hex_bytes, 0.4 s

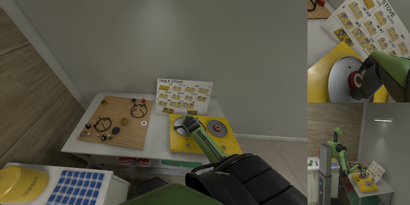R 226 655 369, 21 98 0, 9 -2 100, 31, tips 15 15 125, 15 79 126, 6 44 74, -10 40 66. Base. Head -18 48. Camera 1585, 0 74 67, 100 0 0

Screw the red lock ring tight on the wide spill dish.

800800800800800800D9D8179077C28236F37B68008007D88007FE7E3800800800800800
